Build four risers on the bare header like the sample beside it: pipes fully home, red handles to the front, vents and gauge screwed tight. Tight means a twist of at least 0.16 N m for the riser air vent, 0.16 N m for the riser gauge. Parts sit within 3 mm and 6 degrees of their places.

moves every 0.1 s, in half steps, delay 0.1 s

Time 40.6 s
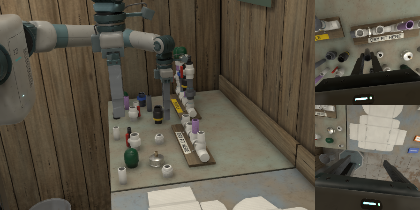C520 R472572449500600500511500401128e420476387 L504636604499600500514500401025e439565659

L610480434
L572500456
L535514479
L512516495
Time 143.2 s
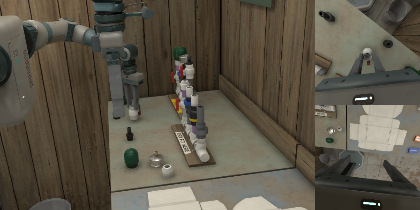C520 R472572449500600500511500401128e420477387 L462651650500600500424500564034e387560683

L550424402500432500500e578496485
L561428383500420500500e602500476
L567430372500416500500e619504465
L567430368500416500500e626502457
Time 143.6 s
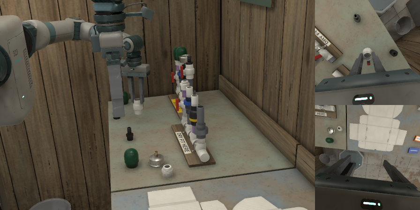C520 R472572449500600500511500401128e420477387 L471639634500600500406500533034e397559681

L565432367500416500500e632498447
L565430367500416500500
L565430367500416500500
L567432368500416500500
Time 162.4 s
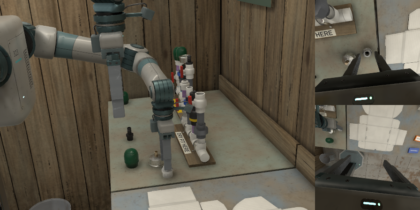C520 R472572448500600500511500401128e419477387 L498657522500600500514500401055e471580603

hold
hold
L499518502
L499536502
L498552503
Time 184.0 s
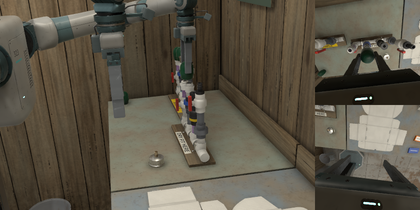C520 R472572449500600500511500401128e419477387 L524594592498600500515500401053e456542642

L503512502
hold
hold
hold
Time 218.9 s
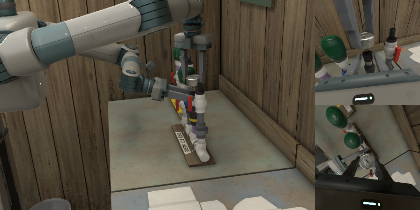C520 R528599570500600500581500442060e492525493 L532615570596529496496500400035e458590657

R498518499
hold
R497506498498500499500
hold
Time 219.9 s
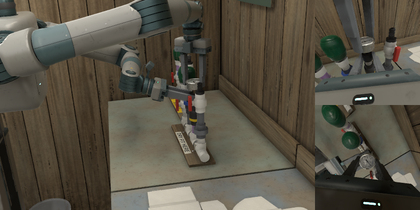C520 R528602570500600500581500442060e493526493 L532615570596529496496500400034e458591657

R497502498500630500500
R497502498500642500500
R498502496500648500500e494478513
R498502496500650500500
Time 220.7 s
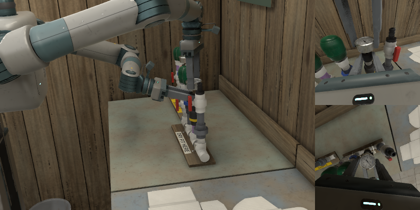C520 R528602570500600500452501412060e491519494 L532615570596529496496500400034e458590657

R497502498500656500500
R498502496499656502500e489474521
R498502496499656502500
R498502496500658500500
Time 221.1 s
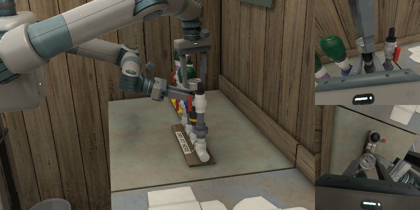C520 R528602570500600500402501481060e489514497 L532615570596529496496500400034e458590657

R497502498500658500500e486470526
R495502497500656500500
R495502497500656500500
R497502498500656500500e480468535
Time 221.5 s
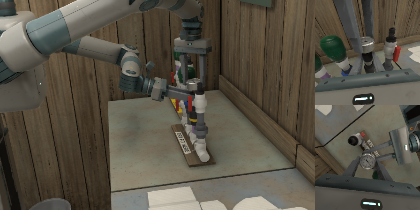C520 R528603570500600500423500564060e487508500 L532615570596529496496500400034e458590657

R497502498500656500500
R497502498500656500500
R497502498500656500500e478470543
R498502496502658501500
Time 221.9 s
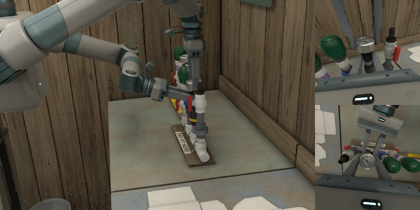C520 R528603570501600500501500600060e483502505 L532615570596529496496500400034e458590657

R498502496500658500500
R498502496500656500500e473474554
R497502498500654500500
R497502498500652500500e483488539
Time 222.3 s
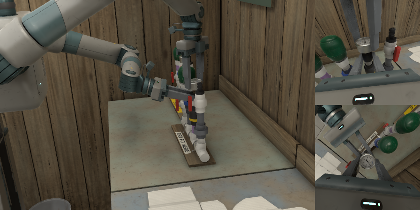C520 R528603570500600500578500562060e479496511 L532615570596529496496500400034e458590657

R497502498500622500500
R498502496500576500500e502506508
hold
hold
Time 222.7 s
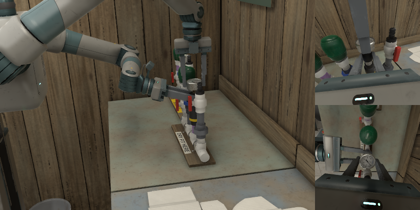C520 R528603570500600500600500496060e475493516 L532615570596529496496500400034e458590657

hold
hold
R498498499500500500500
hold
hold
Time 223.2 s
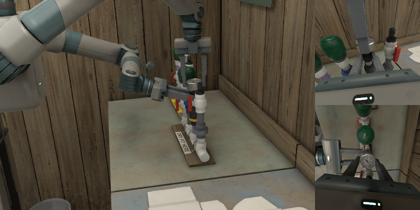C520 R528603570500600500600500491060e476494516 L532615570596529496496500400034e458590657

hold
hold
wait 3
R497498498500500500510
hold
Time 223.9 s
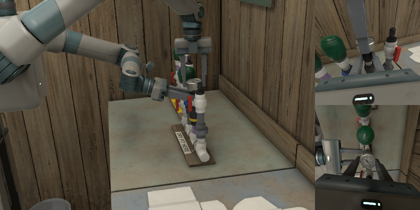C520 R528603570500600500600500491062e476494516 L532615570596529496496500400034e458590657

hold
R497500498500468500500e523526474
R495502497498422499500e549558436
R498502496500384500500e565586411
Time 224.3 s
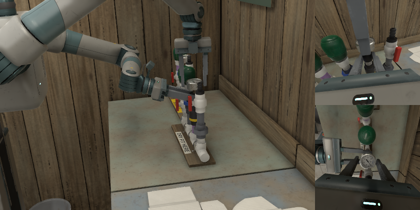C520 R528603571500600500600500500070e476494515 L532615571596529496496500400034e458590657

R501500494500364500500
R503498495501358498500
R499498497501356498500
R497498501500356500500
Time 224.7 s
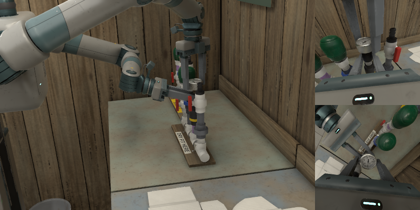C520 R528603570500600500572500569070e485505503 L532615570596529496496500400034e458590657

R497498501500356500500
R498498499500356500500
R498498499500356500500
R497498498500356500500
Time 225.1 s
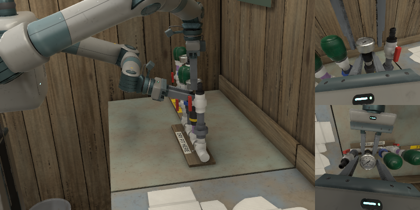C520 R528603570500600500498500600070e488512498 L532615570596529496496500400034e458590657

R497498498500354500500
R497498498500354500500
R498498499501354498500e511532490
R498498499501356498500
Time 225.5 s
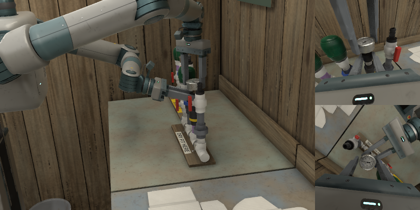C520 R528603570500600500425500566070e490518495 L532615570596529496496500400034e458590657

R498498499500356500500
R496500500498356499500
R498498499498354499500
R497500498500354500500e507526500
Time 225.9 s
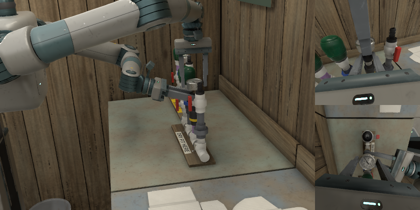C520 R528603570500600500401500490070e492522494 L532615570596529496496500400034e458590657

R498498499500354500500
R498498499500356500500
R498498499500356500500
R497498498498356499500
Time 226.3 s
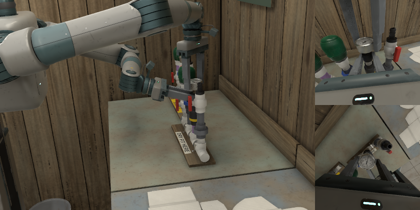C520 R528603570500600500440500420070e493525493 L532615570596529496496500400034e458590657

R497498498498354499500
R496498500498354499500e504520505
R498498499500356500500
R497498501500388500500
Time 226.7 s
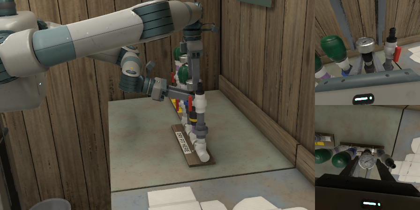C520 R528603570500600500519500402070e493529492 L532615570596529496496500400034e458590657

R498500499500432500500
hold
hold
hold
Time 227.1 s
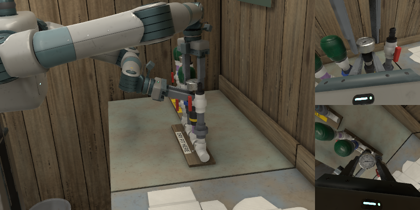C520 R528603570500600500556500417070e494531492 L532615570596529496496500400034e458590657

hold
R496496500500500500460
R497496501500500500460
R497498501500500500460
R498498499500500500490
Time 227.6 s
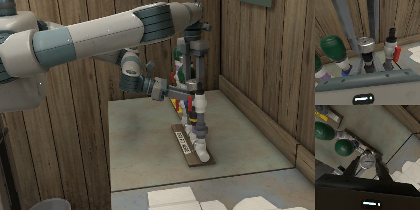C520 R528603570500600500556500417060e494531492 L532615570596529496496500400034e458590657

R497498498500514500490
R498498496500556500490
R498498496500598500500e499490506
R499498497500628500500
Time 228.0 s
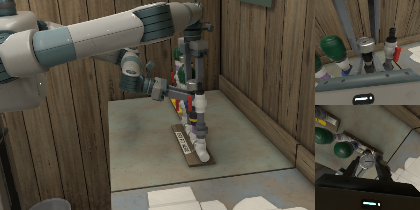C520 R528603570500600500542500409060e494531492 L532615570596529496496500400034e458590657

R499498497500640500500
R499498497500644500500
R499498497500646500500e495478508
R498498496498646499500
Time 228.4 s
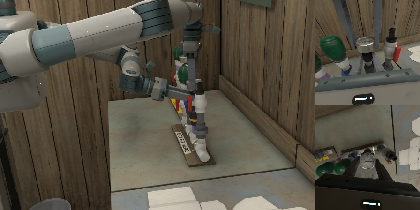C520 R528603570500600501466500406060e493528492 L532615570596529496496500400034e458590657

R498498496498646499500
R498498496500646500500
R499498494500646500500
R499498494500646500500
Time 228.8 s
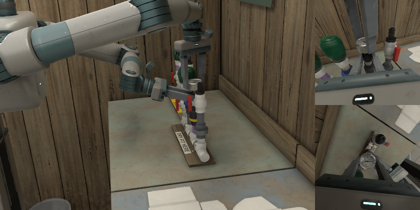C520 R528603571500600501408500462060e492524493 L532615570596529496495500400034e458590657

R499498494499646502500e493478515
R496498495499646502500
R496498495499646502500
R496498495499646502500
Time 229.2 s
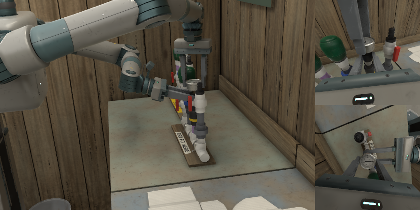C520 R528603570500600501409500542060e491520494 L532615570596529496495500400034e458590657

R496498495499646502500
R496498495499646502500
R495498497499646502500e488470523
R495498497499646502500
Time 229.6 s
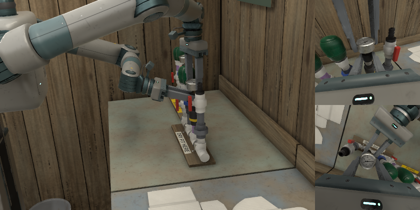C520 R528603570500600501470500595060e490516496 L532615570596529496495500400034e458590657

R495498497500646500500
R494498499500646500500
R494498499500646500500
R494498499501646503500
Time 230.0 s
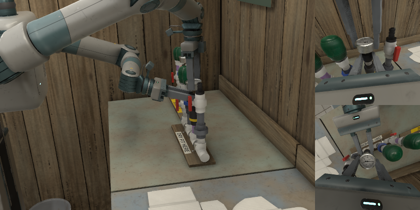C520 R528603570501600500550499587060e487510499 L532615570596528496496500400034e458590657

R494498499502646501500
R496498500502646501500
R496498500500632500500
R497498498500590500500
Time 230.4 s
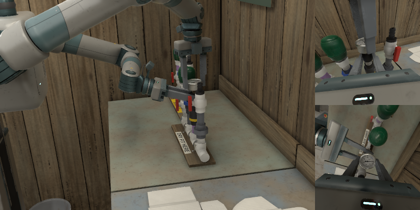C520 R528603570500600500598499522060e485505502 L532615570596528496496500400034e458590657

R497498498500546500500
L498498499
hold
hold
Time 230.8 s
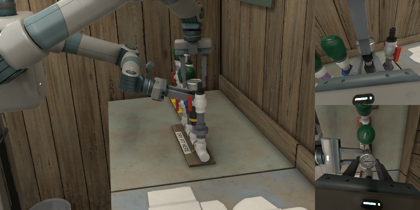C520 R528604570500600500600500493060e483502505 L532615570596529496496500400034e458590657

R497498498500500500511
hold
hold
R498498499
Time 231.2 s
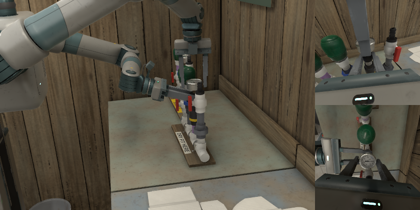C520 R528603570500600500600500493071e483502505 L532615570596529496496500400034e458590657

hold
R498498499500466500500e506512501
R498498499500420500500
R498498499500380500500
R497498498500360500500
R497496498500354500500
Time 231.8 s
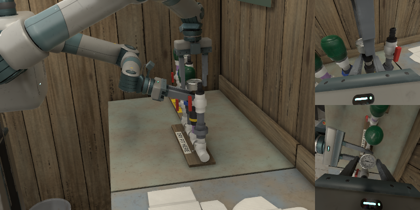C520 R528604570500600500596500527071e484504503 L532615570596529496496500400034e458590657

R497498498498350499500
R498498499500350500500
R498498499500350500500
R498498499500350500500e515538488
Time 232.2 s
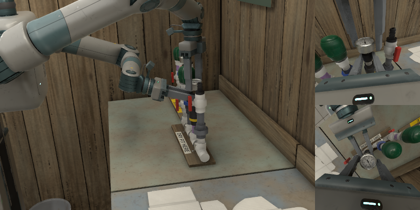C520 R528603570500600500544500590071e487510499 L532615570596529496496500400034e458590657

R498498499501350498500
R498498499501350498500
R497498498500350500500
R497498498500350500500
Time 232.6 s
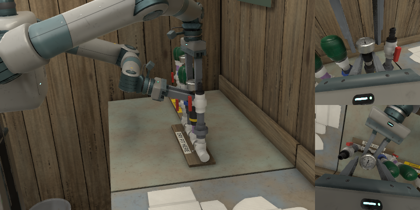C520 R528603570500600500460500592071e490516496 L532615570596529496496500400034e458590657

R498500499498350499500
R498498499500350500500e509532496
R498498499500350500500
R498498499500350500500
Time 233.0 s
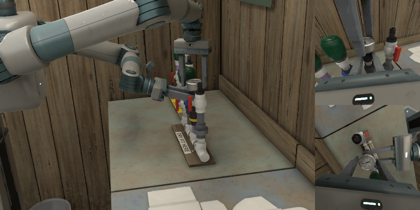C520 R528603570500600500405500530071e491521494 L532615570596529496496500400034e458590657

R497500498500350500500
R497498498500350500500e506524501
R497498498498350499500
R498498499498350499500
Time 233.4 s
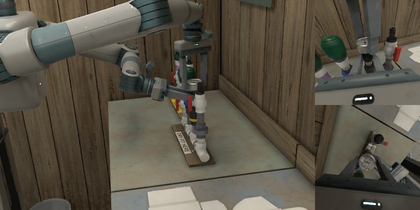C520 R528603570500600500415500448071e493525493 L532615570596529496496500400034e458590657

R497498501500350500500
R498498499500350500500
R498498499500350500500
R497498498498350499500e503520502
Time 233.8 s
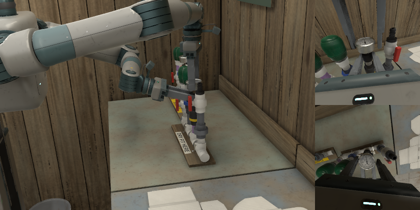C520 R528603570500600500483500401071e493529492 L532615570596529496496500400034e458590657

R496498500498352499500
R496498500500384500500
R498498499500430500500
R498498499
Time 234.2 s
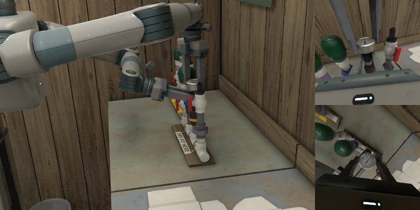C520 R528603570500600500561500420071e494532492 L532615570596529496496500400034e458590657

hold
hold
hold
R498498499500500500460
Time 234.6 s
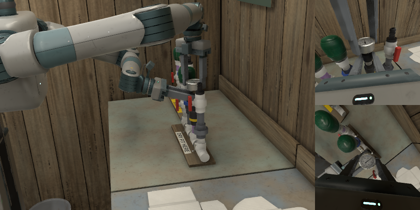C520 R528603570500600500571500429071e494532492 L532615570596529496496500400034e458590657

R498498499500500500460
R499498497500500500490
R497498498500500500490
R497498498500514500490
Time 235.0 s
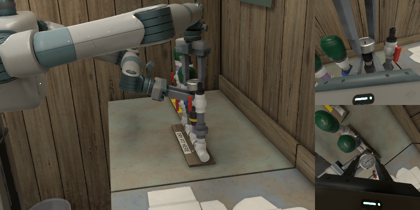C520 R528603570500600500571500429060e494532492 L532615570596529496496500400034e458590657

R497498498500558500500
R498498499500602500500e497488508
R498498499500632500500
R499498497500644500500
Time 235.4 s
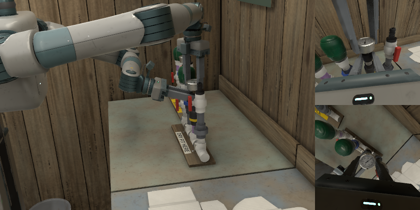C520 R528603570500600500550500414060e494531492 L532615570596529496496500400034e458590657

R499498497500648500500
R499498497500650500500
R498498496500650500500e496480510
R498498496498652499500
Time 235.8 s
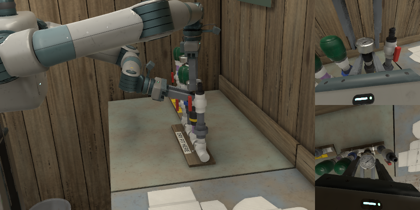C520 R528604570500600500470500404060e493529492 L532615570596529496496500400034e458590657

R498498496498652499500
R498498496500650500500
R499498494500650500500
R499498494500650500500e494478510
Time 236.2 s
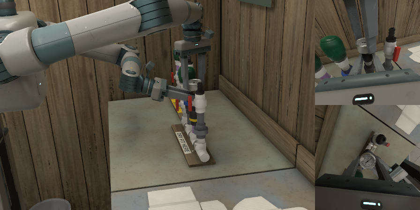C520 R528604571500600500408500460060e492525493 L532615570596529496495500400034e458590657

R499498494500650500500
R496498495500650500500
R496498495499650502500
R496498495499652502500e491472518
